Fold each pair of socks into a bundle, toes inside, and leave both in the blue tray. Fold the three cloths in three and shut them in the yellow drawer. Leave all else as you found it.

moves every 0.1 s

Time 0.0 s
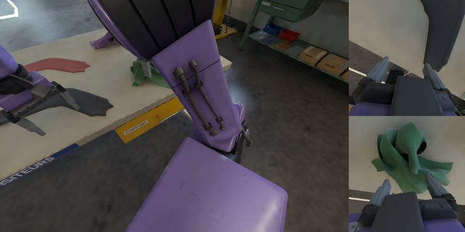C555 R481582368500600500554500584094e495505288 L415579304500600500554500584094e414531221 E442555

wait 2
E501500
E515497
E543490
E578482
E611474
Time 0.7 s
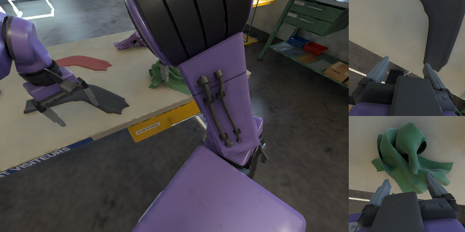C552 R507583369500600500568500573094e505506288 L430580318500600500568500573094e413532236 E453552

E632470
E639468
E628471
E602477
E565485
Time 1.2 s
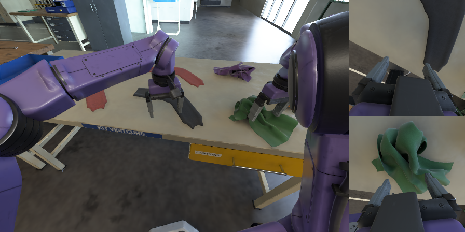C544 R588586334500600500598500518094e538509270 L496583340500600500598500517094e434535284 E490544

hold
hold
hold
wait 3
E502500
E516499
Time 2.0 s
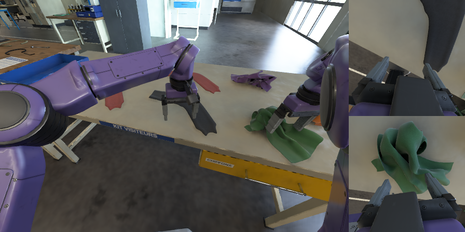C543 R596586327500600500600500510094e541509267 L505583339500600500600500510094e438536289 E494543

E544497
E579494
E608492
E621491
E615492
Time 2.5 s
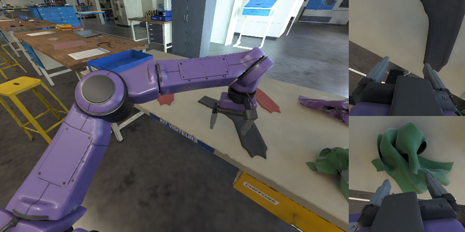C541 R629587275500600500594500466094e554510245 L552584326500600500594500466094e470536309 E520541

E590494
E555496
hold
hold
hold
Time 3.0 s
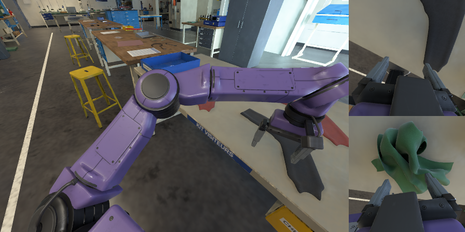C540 R637588241500600500583500444094e557510230 L575584309500600500583500444094e492537314 E534540

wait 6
Re501496501 Le500497502
Re502493502 Le500495503
R500501500e503490503 L500501500e500493504
Re503489504 Le500493505
Re504488504 Le500492505
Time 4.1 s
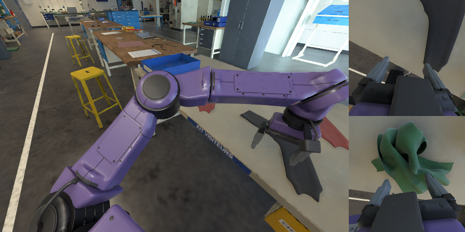C540 R637591241500600500583500444094e557511231 L575587309500600500582500443094e492538315 E534540

Re504486505 Le500490506
Re505484505 Le500489506
Re505482505 Le500488507
Re506481505 Le500487507
Re507480506 Le500486507
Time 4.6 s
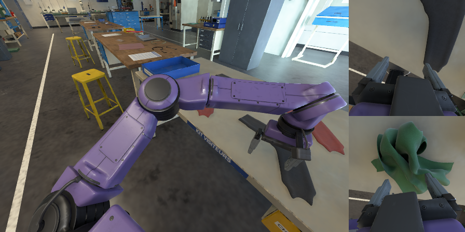C540 R637598241500600500583500444094e559512233 L575595309500600500583500444094e492541317 E534540

Re508479507 Le501486507
Re509478507 Le501485507
Re510477507 Le501485507
Re511477507 Le501484507
Re512477507 Le501484506
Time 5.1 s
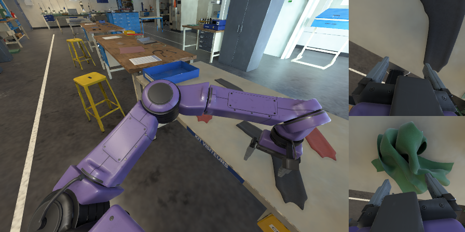C540 R637608241500600500583500444094e563514235 L575605309500600500582500443094e492546319 E534540

Re512477507 Le502484506
Re513477507 Le502484506
Re514477507 Le502484505
Re514478507 Le502484505
Re515479506 Le502485504
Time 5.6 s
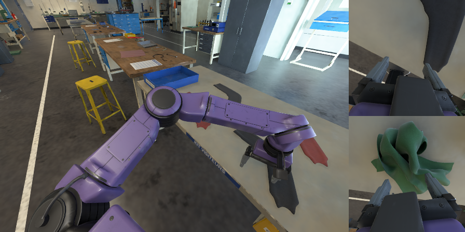C540 R637619241500600500583500444094e568516238 L575615309500600500582500443094e493550321 E534540

Re514480506 Le502485504
Re515480506 Le503486504
Re515480506 Le503485503
Re516480506 Le503485503
Re517481505 Le503485502
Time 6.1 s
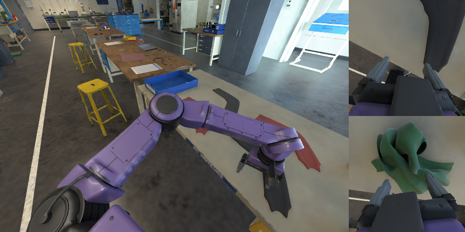C540 R637630241500600500583500444094e574519240 L575627309500600500583500444094e494555323 E534540

Re516482505 Le503486502
Re516483505 Le503486502
Re516483505 Le503486501
Re517483504 Le503486501
Re517484504 Le503486501
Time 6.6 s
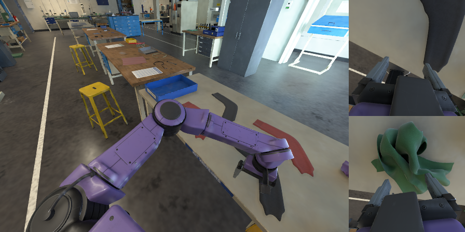C540 R637642241500600500583500444094e580525242 L575639309500600500582500443094e495562323 E534540

R500499499e516485504 L500499500e503487500
Re514487503 Le503489500
Re511489502 Le502491500
Re509491502 Le502492500
Re508493501 Le501493500
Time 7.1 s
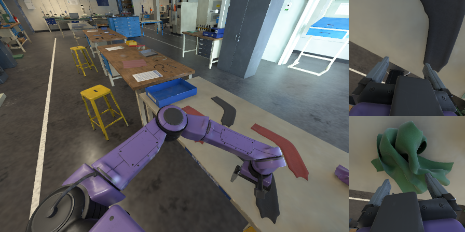C540 R637651241500600500583500444094e586530244 L575648309500600500582500443094e496568323 E534540

Re507494501 Le501494500
R499499500
Re503496501 L500499500e501496500
hold
hold
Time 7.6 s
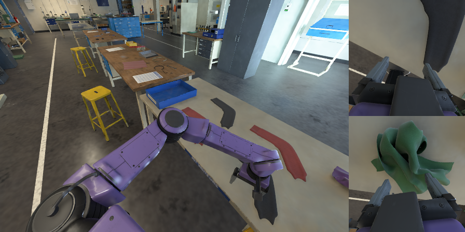C540 R637655241500600500583500444094e588532244 L575652309500600500582500443094e497570323 E534540

hold
hold
hold
R500499500 E486506
E458517
E425530
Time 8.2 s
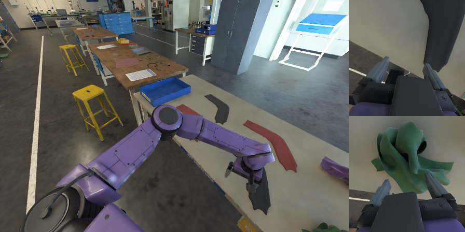C542 R635654253500600500587500451094e586531252 L568651316500600500587500450094e489569323 E530542

E403539
E402540
E423531
hold
hold
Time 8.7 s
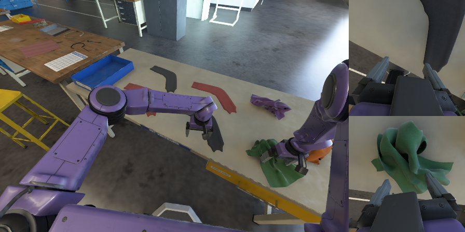C551 R615651305500600500599500488094e570528285 L529648338500600500599500488094e453566314 E507551

hold
hold
hold
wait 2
R500486500500499500462
R499471500500498500500
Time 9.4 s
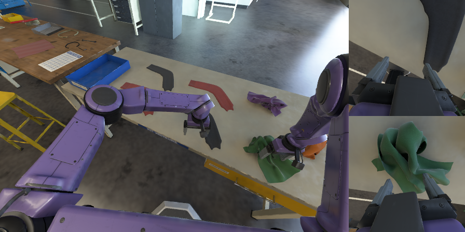C552 R613649308500600500600500491068e569527287 L526648339500600500600500490094e451565313 E506552

R498460500500494500500
R497457500500490500500
R496464500500484500500
R495474500500479500500
R494483501500476500500e493489489
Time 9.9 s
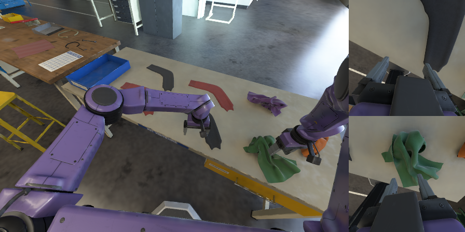C552 R612636309500600500600500505056e564519281 L527648339500600500600500490094e452565313 E506552

R493488501499474500500
R493490500499473500500
R492491500500473500500
R492493500500473500500
R491494500500473500500
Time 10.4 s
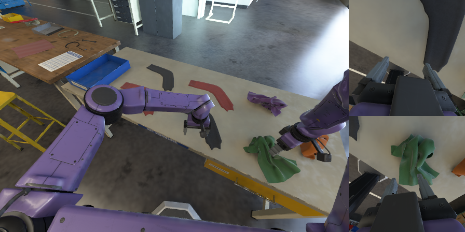C552 R609632309500600500591500542056e563515277 L527648339500600500600500490094e451565313 E506552

R491495501500473500500
R491496501500473500500
R490496501500473500500e500494493
R490497501500474500500
R490496501500474500500
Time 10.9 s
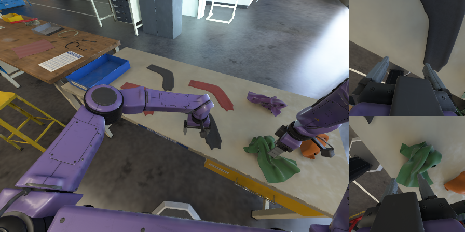C552 R606631309500600500570500571056e563513273 L527648339500600500600500490094e451565313 E506552

R490497501500473500500
R491497501500473500500
R491497501500473500500
R491497501500473500500
R490497501500473500500
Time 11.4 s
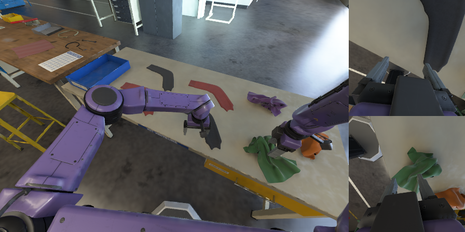C552 R602630309500600500541500591056e564511270 L527648339500600500600500490094e451565313 E506552

R490497501500473500500e502496493
R490497501500473500500e501496494
R490497501500473500500
R490497502500473500500
R489498502500473500500
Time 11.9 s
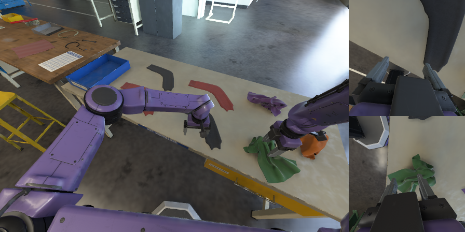C552 R598629310500600500506500600056e565509268 L527648339500600500600500490094e451565313 E506552

R489498502500474500500
R489498502500474500500
R489498502500474500500
R489498502500473500500
R489499502500473500500
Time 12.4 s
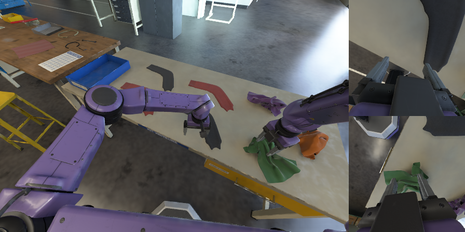C552 R595628311500600500475500597056e567508265 L527648339500600500600500490094e451565313 E506552

R490499503500474500500e504499496
R490499503500477500500e503499497
R492499502500481500500e502499498
R493499501500485500500e503499498
Re502500499
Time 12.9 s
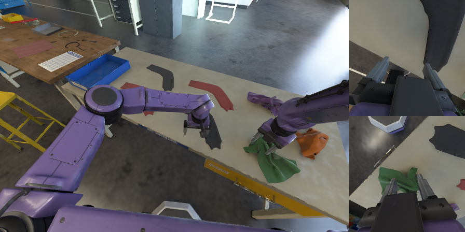C552 R591628312501600500446500584056e569507264 L527648339500600500600500490094e451565313 E506552

R498500500
hold
hold
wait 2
L499499504502499499500
L498498512506498498500
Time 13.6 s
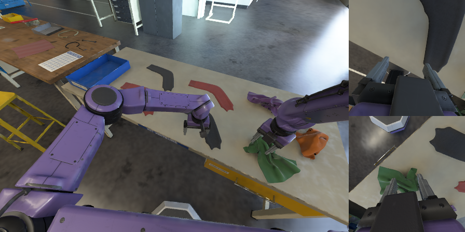C552 R591628312500600500444500583056e569507264 L526648339500600501600500491094e451565313 E506552

L497496523511497497500
L496494534516496495500
L496489543521495492500
L496484551525494489500
L496476556528495485500e476483500
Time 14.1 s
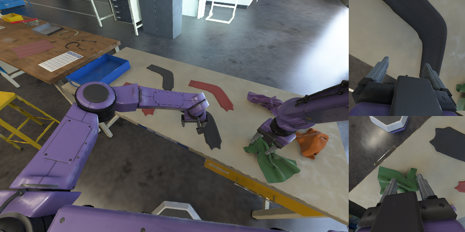C552 R591628312500600500444500583056e569507264 L525645351507598521600494495094e447563313 E506552

L498468559530496481500e473481499
L501458557531499477500e471478498
L503450551530502473500e467477496
L505442542528506470500e463477494
L504438530524510468500e458479492
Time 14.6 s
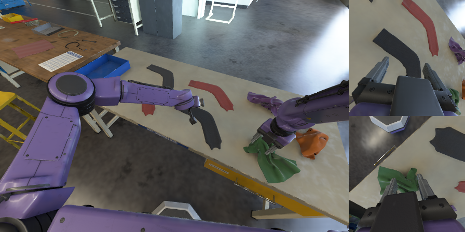C552 R591628312500600500444500583056e569507264 L526627374536573558593464488094e436555313 E506552

L500436516519515468500e454479489
L494438502512519469500e451478485
L485444489506523473500e448479481
L474454478499525478500e446481477
L460466469493526485500e444484473
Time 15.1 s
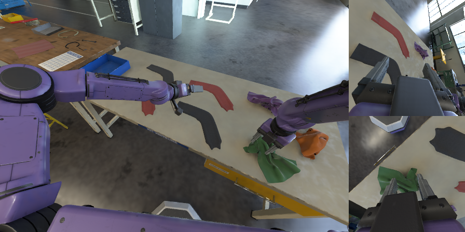C552 R591628312500600500444500583056e569507264 L522605374573545552567437461094e418547307 E506552

L446480462487525493500e443488469
L433495457482522501500e443492465
L421509455478518509500e445496462
L411522454476513517500e448500460
L403531455475508523500e451505459
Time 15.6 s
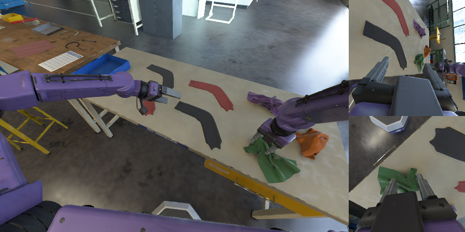C552 R591628312500600500444500583056e569507264 L495605357580556520559430461094e396544294 E506552

L397538456475503528500e455509459
L393542459475497532500e460512460
L392542463477493534500e465515462
L394539468480489535500e470517465
L399535472484486535500e474519468
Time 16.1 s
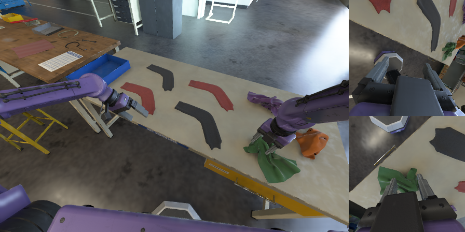C552 R591628312500600500444500583056e569507264 L455620343551586502585450484094e380548278 E506552

L406530477488484534500e478519471
L414525481491484532500e482517474
L424520484494484529500e486517478
L434515488496485526500e489516482
L446511490498487522500
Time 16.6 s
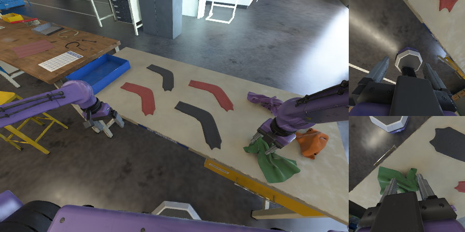C552 R591628312500600500444500583056e569507264 L425628336514599500599486507094e372556268 E506552

L457508493499489517500
L469505495500492513500
L481503497500495508500
hold
hold
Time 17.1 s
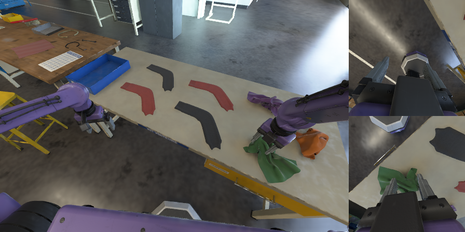C552 R591627312500600500444500583056e569507264 L415630334501600500599499516094e371559264 E506552

L499500500
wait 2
B500500501
B501500507
B503500516
B506500528
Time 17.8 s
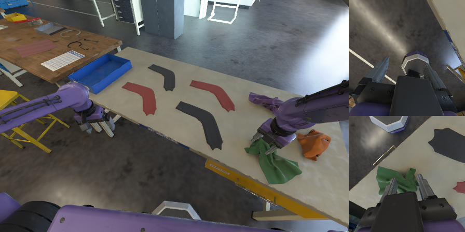C552 R590627312500600500444500583056e569507264 L414630335500600500599500516094e370559265 E506552

R499500501500499500500 L499500500 B508500538
R498500502 L498501500500499500500 B510500548
B512501557
B513501565
L499500499 B514501571
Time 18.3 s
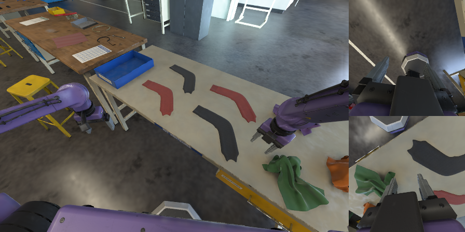C552 R590627312500600500443500582056e569507264 L414630334500600500599500516094e370559264 E506552

B515501576
R499500500 B517501581
L499500500 B517501584
R499500501 B518501585
B518501586
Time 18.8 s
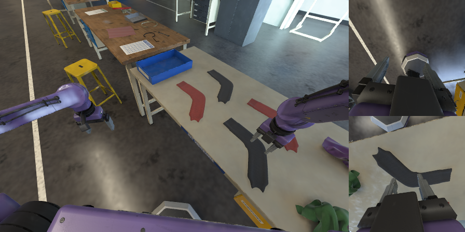C552 R590628312500600500443500582056e569507264 L414630334500600500599500517094e370560264 E506552

B517501585
B516501582
B516501578
B515501572
B514501566
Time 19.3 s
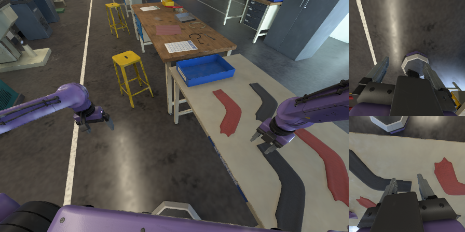C552 R590627312500600500443500582056e569507264 L414630334500600500599500517094e370560264 E506552

R501500499 B512501558
B510501549
L501499500 B508501539
B506501528
R501500499 L502499500 B504500518
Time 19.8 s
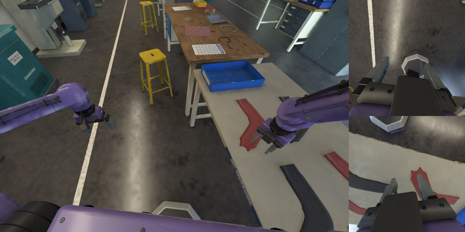C552 R590627312501600500443500582056e569507264 L414630334500600500599500517094e370559263 E506552

B502500508
R502500499 L502500500 B508500502
B520500499
B535500499
B548500499
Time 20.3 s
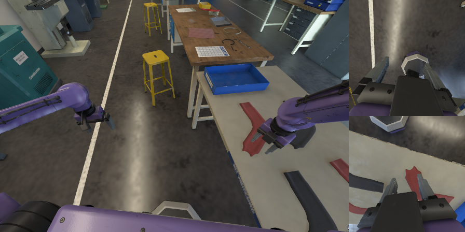C551 R591627313500600501443499582056e570507268 L414629335500600501599500517094e371559269 E506552

B558500500
B563500500
R500500500 B564500500
B561500500
B555500500
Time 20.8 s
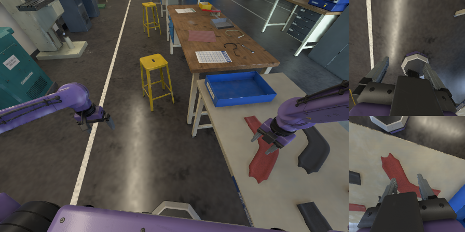C552 R591628312500600500443500582056e569507263 L414630334500600500599500517094e371559264 E506552

B544500500
B531500500
B516500500
B506500498
B502500493
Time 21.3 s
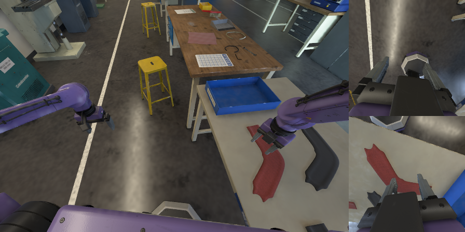C552 R591628311500600500443500582056e569507262 L414630334500600500599500517094e371559263 E506552

B503500486
B505500478
L501501503 B508500471
R501501501 B510500464
R501500499 L501499500500501500500 B512500457
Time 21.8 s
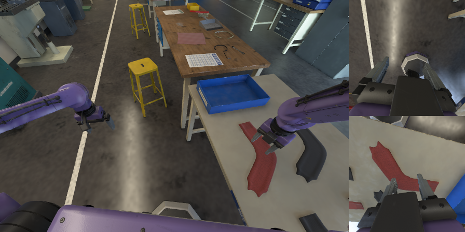C552 R591627312500600500443500582056e569507263 L414630334500600500599500517094e371559264 E506552

R501500498500501500500 L501499500 B514500450
R501500499 B516499444
B517499439
B518499434
L501500500 B520499430
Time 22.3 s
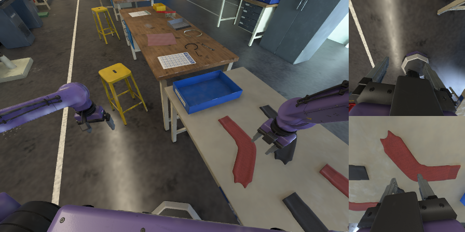C552 R591627311500600500444500583056e569507263 L415630335500600500599500516094e371559264 E506552

R501500499 B522499425
L502500500 B523499421
B523498417
B524498414
R501500499 L501499500 B525498412
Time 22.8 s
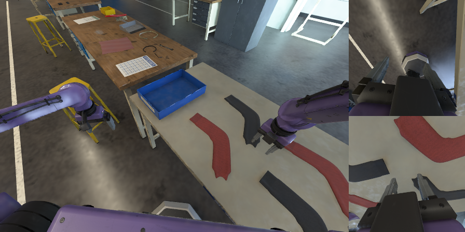C552 R591627311501600500444500583056e570507263 L415630335500600500599500516094e371558265 E506552

B525498411
B525498409
B525498409
B526498409
B526498409
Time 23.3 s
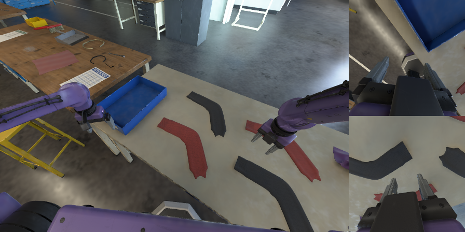C552 R591627311500600500444500583056e570507263 L415630335500600500599500516094e371558265 E506552

B525498411
B524498413
B524498415
B523498418
B522498422
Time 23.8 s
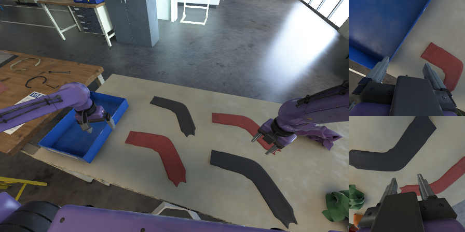C552 R591627311500600500444500583056e570507263 L415630335500600500599500516094e371558265 E506552

B521498427
B520498432
B518498437
B517498443
B515499449
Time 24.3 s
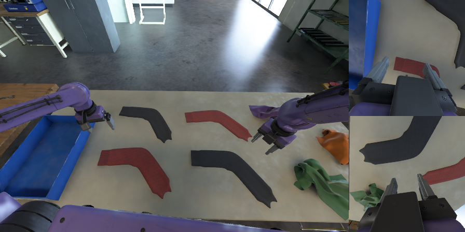C552 R591628311500600500444500583056e570507263 L415630335500600500599500516094e372558268 E506552

L499500499 B513499455
R499499500 B511499460
R499499500 B510499466
B508499474
L499500499 B505499481
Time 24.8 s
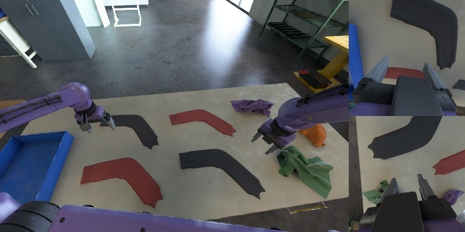C552 R591627311500600500444500583056e569507263 L415630335500600500599500516094e371558265 E506552

R499500500 B503499488
B501499494
L499499498
R499500500
hold
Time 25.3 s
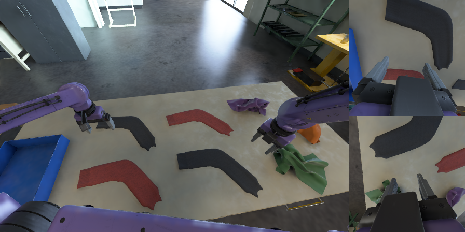C552 R591627312500600500444500583056e569507264 L414630334500600500599500516094e371559265 E506552

hold
hold
B500500500 E505506
E515521
E524536
E525537
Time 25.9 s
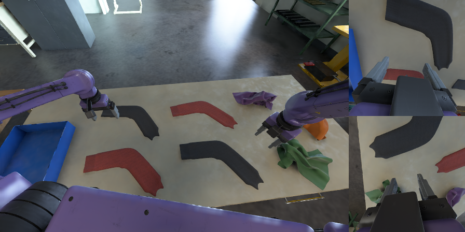C557 R595626308500600500449500586056e571505261 L421628341500600500600500510094e373557273 E509557

hold
hold
hold
hold
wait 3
Re507500497
